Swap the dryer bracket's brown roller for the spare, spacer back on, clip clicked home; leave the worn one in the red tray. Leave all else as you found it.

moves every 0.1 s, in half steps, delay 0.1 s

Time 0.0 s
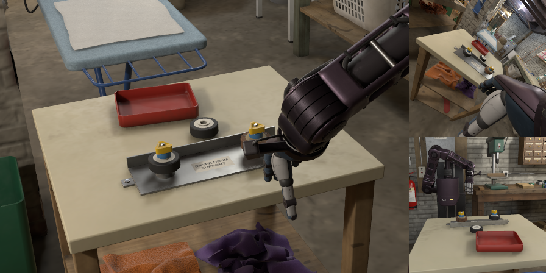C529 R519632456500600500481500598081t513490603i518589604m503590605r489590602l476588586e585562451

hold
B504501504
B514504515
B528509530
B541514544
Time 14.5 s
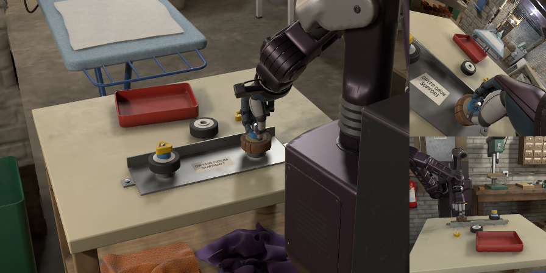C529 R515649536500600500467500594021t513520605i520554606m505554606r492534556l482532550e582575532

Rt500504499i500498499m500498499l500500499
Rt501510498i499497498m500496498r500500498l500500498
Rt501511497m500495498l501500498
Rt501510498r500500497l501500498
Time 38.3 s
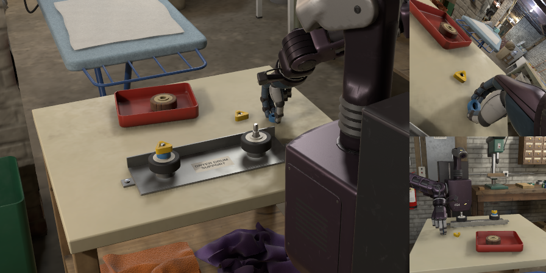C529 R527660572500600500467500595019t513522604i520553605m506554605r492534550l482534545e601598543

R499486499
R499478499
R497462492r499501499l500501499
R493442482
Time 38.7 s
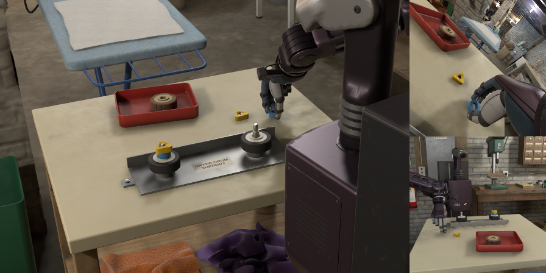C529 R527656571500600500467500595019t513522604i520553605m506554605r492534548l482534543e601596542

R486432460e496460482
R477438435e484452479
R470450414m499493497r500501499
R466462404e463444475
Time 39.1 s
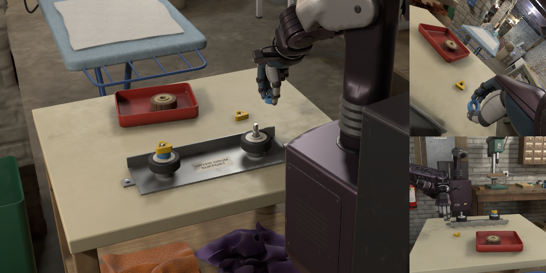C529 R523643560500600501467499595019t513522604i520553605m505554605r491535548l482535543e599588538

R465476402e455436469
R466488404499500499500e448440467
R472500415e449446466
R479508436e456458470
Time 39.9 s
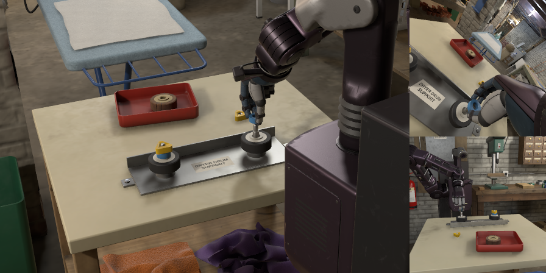C529 R515642537500600500467500595019t513522604i520552605m505554605r491535547l482535543e585573529

R499500499
hold
R497504497
R496506496
R496514496
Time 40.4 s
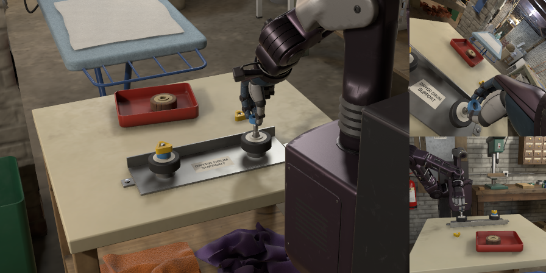C529 R515642536500600500467500595019t513522604i520552605m505554605r491535547l482535543e584573529

R497520497
R499526499
R499526499
R499524499
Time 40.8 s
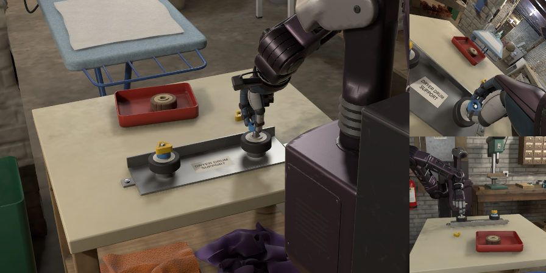C529 R515647536500600500467500594019t513522604i520552605m505554605r491535547l482535543e582574531

R499518499
R499510499t501511497i499495499m500494498r500501500
Rt501509498i499496499m500495498
hold
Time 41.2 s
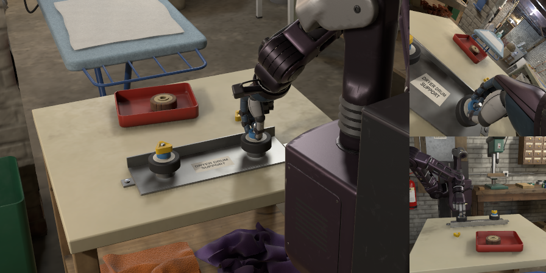C529 R515649536500600500467500595019t513522604i520552605m505554605r491536547l482535543e581575532

hold
Rt500505499i500498499m500498499
Rt500501500i501500500m500500501
R499498499t500498500i500502500m500502500
Rt500496500i500504500m500504500
R499490499t500490500i500514500m500511499r500500501l500500501
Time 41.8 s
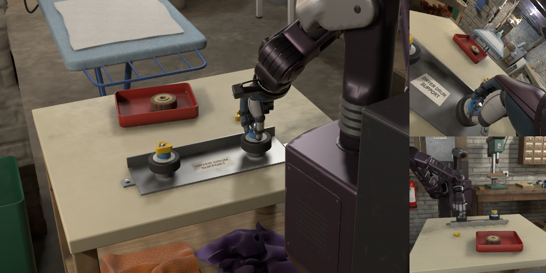C529 R515649536500600500467500594022t513520604i521554605m505556606r492536547l482535543e581575532

R500480497t500485500i499519500m500517500r500500503l500500503
R500466497t500489500i499515500r500499504l501498504
R499458504m501507500r500497504l500499503
R493460535500498500500r500498503e523498494
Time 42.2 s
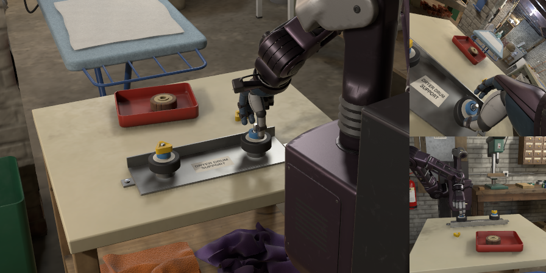C529 R515645536500600500467500595053t513506605i520572606m505572605r492535551l482534546e584574530

R489472571500496500500r500499504l500500501e523512508
R487488595500494500500l500500501e517526523
R486502602500494500500l500500501e508534528
R483514602503494500500l500500501e499540533
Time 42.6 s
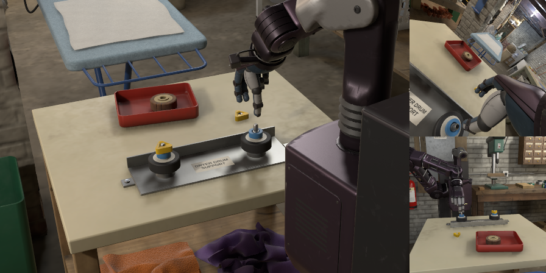C529 R513640551500600499465501593055t513505604i520573605m506573605r492533555l482534548e587578534

R484524600503494500500l501499502e497556542
R486536591501494501500e494558542
R489548579501494501500
R492550551501492501500
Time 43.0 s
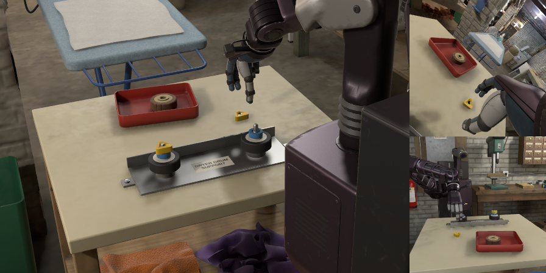C529 R510645570500600499461501592055t513505604i520573605m506573605r492534556l482533550e586588541

R494544525
R497528506501496501500e501526513
hold
hold
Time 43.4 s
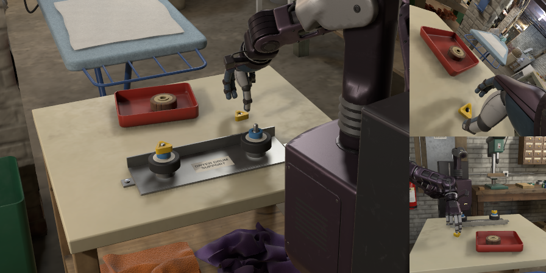C529 R510653576500600500457500590055t513505604i520573605m506573605r492534556l482533550e585593544

hold
hold
hold
R500516497t500505500i500496500m500495500
R500534497
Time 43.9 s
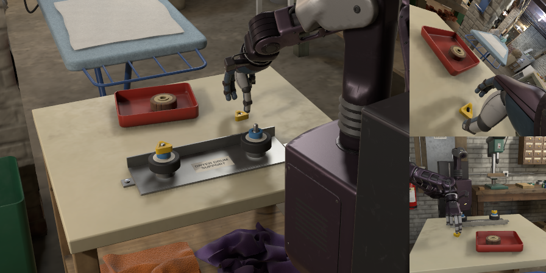C529 R510654576500600500457500590053t513506604i520572605m506572605r492534556l482533550e585593544

R499536499t500505500i500496500m500495500
R499526499t500505500i500495500m500495500
R500512497501500499500t500504500m500495500
R500504497t500504500i500495500m500495500
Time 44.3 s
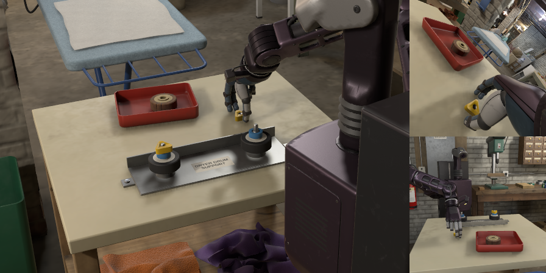C529 R510660576500600500457500590040t513513604i520566605m505565605r492534556l482533550e585596545

Rt500504500i500495500m500495500
Rt500504500i500495500m500495500
Rt500504500i500494500m500495500
Rt500504500i500494500m500495500
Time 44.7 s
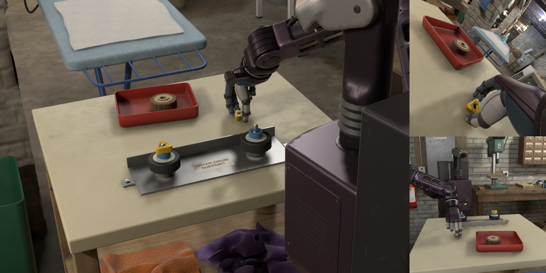C529 R510660576500600500457500590030t513517605i520560606m505559605r492534556l482533550e585596545

Rt500504500i500494500m500495500
Rt500504500i500494500m500495500
Rt500505500i500494500m500495500
Rt499500500i500494500m500500499
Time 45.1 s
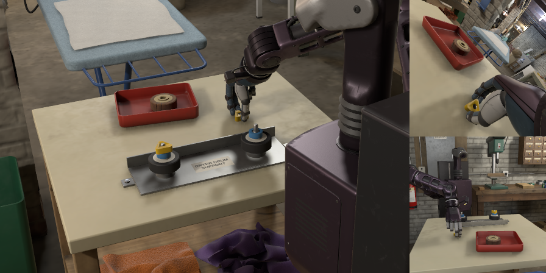C529 R510660576500600500457500590022t513520605i520554606m506554606r492534556l482533550e585596545

Rt500506499i500497499m500497499
Rt501516496i499494497m499493497r500500498l500500499
Rt503524492i498491496m499489496l500500498
Rt503525491i498490496m499488495r500500497
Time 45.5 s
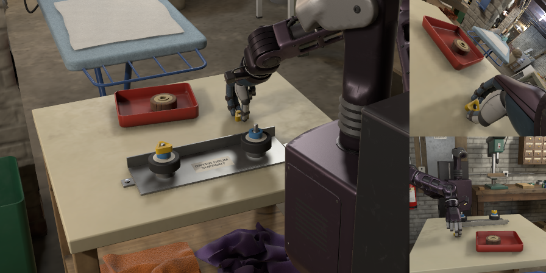C529 R510660576500600500457500590018t513522604i520551605m505554605r492533554l482533549e585596545

Ri498489496m500486494l501500498
Rt501523492r500500498l501500498
Rt501522492r500500498
Rr500500498l500500498
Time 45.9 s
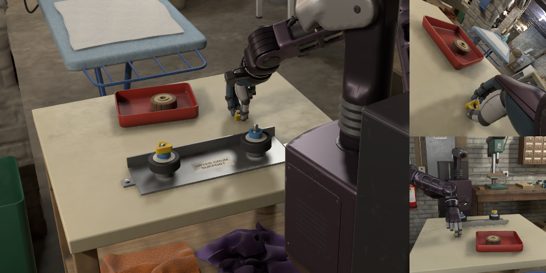C529 R510660576500600500457500590017t514523604i520551605m505554605r492533552l483533546e585596545

hold
R499498499r500500498l500500498
R499492499
R499484499
R500476497r500501499l500501499
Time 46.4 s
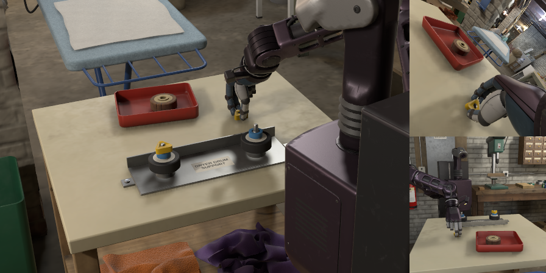C529 R510659576500600500457500590017t514523604i520551605m505554605r492533549l482533544e585596545

R501462490500502500500
R503442477500504500500
R506432455500506500500e511458477
R508434426500506500500t500522492r500501499l500501499e516450470
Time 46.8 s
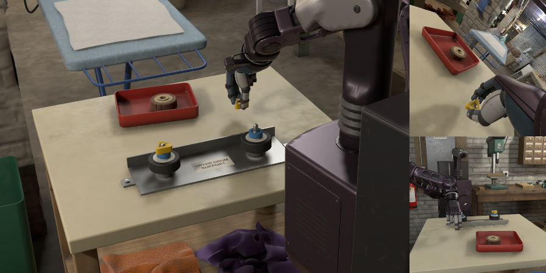C529 R510649572500600500459500591017t514523604i520551605m505554605r492534548l482534543e587591542

R511448404500506500500e514452469
R514464393499506499500e510458470
R516480391499506499500e501458470
R514490393499506499500r499501499e492448460
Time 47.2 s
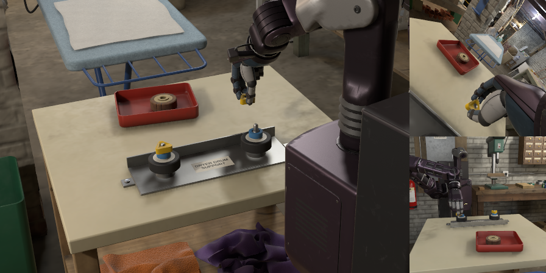C529 R513641552500600500463500593017t513523604i520551605m505554606r492535548l482535543e588581536

R513500405499506499500e487452462
R510508428499506499500e484466473
R506510455
R501506479499502499500
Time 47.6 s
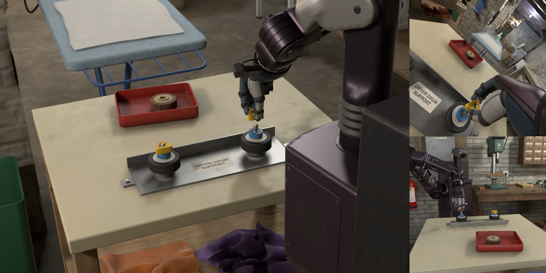C529 R515641537500600500467500594017t513523604i520551605m505554606r491536547l482535542e586574531

hold
hold
hold
R499502501
R499506501
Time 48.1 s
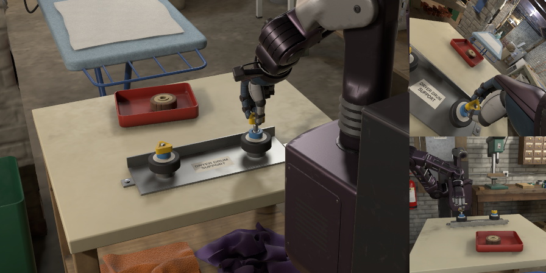C529 R515642537500600500467500594017t513523604i520551605m505554606r491536547l482535542e585574531

R499510499
R497512497
R499514499
R499514499
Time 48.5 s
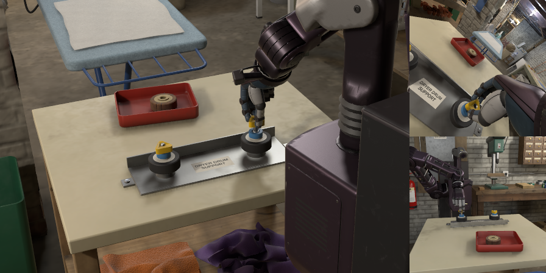C529 R515644537500600500467500594017t512523604i520551605m505554606r491536547l482535542e584575532

R499514499
R499514499
R499514499
R499512499
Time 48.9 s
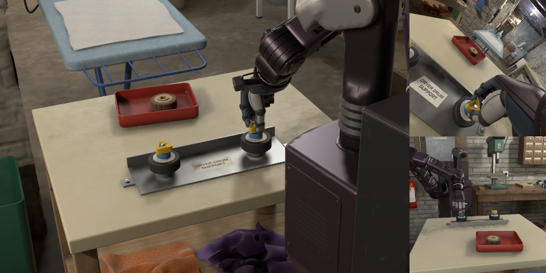C529 R515647537500600500467500594017t512523604i520551605m505554605r491536547l482535542e583576532

R499514499
R500516500
R500518500
hold
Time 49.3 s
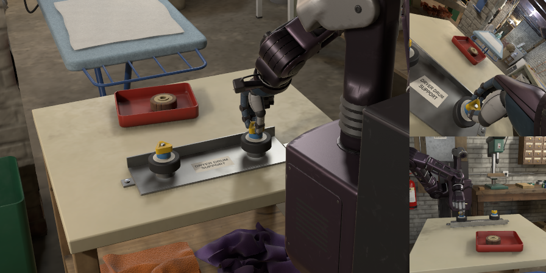C529 R515647537500600500467500594017t512522604i520550605m505554605r491536547l482535542e583576533

R500508500t502524492i498491497
R499502499t503524492i498490497m500488496
R499498499
R499496499
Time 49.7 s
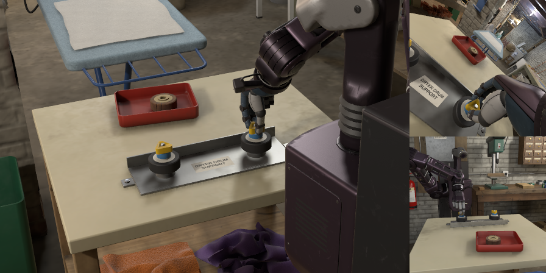C529 R515647537500600500467500594017t512523604i520551605m505554605r491536547l482535542e583576533

R499496499
hold
Rt502523492i498489496m499487494
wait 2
R500498500t501512497i499495498m501493497
Rt501500500i500501500m501500500
Rt500498500i500502500m501503500
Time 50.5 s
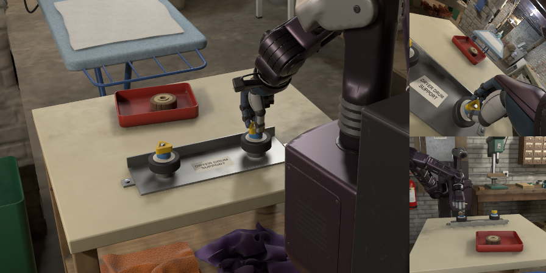C529 R515647537500600500467500594019t513521605i520551605m505554606r491536547l482535542e583576533

R499496499t500497500i500504500m500505500
R499482499t500491500i500513500m500511500r500500501l500500501
R500462497t500481499i500524499m500518500r501497503l500498504
R501436490t500487500i500518500m500514500r500499505l500499503e523472469
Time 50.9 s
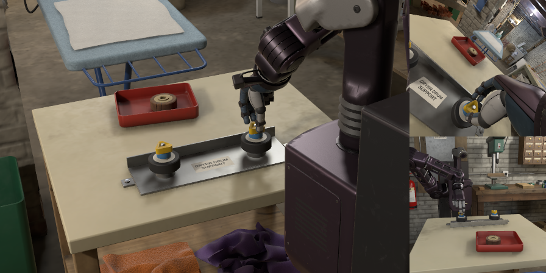C529 R515643537500600500467500594042t513511605i520565605m505566606r492535548l482534544e585575532

R504420482i500509500r500499503l501499505e527454448
R507416470i500501500r500500502e528454443
R510424465t500501500r500500502l501499503e527468453
R508454475
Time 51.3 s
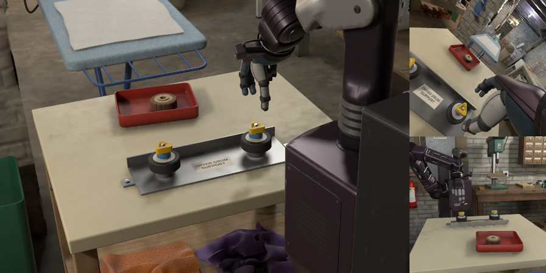C529 R517627532500600500467500594057t512504605i520574605m505574606r492534552l482533549e590567522

R503482489r500500502l500500501
Rr500500502l500500501
hold
Rr500500501
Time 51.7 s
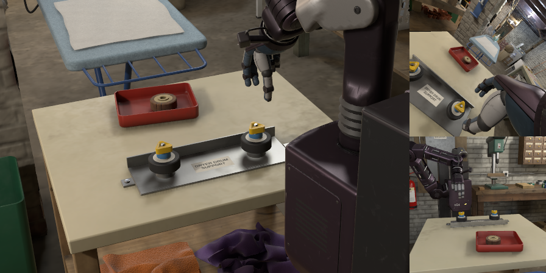C529 R517625531500600500467500594056t512505605i520574605m505574606r492534555l482533550e591566520

Rr500500501
hold
hold
hold
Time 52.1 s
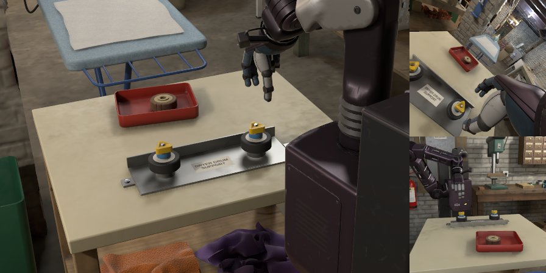C529 R517625531500600500467500594056t512505605i520574605m505574606r492534555l482533550e591566520

hold
hold
hold
hold
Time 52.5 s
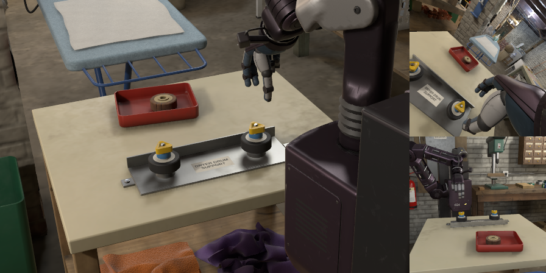C529 R517625531500600500467500594056t512505605i520574605m505574606r492534555l482533550e591566520

done
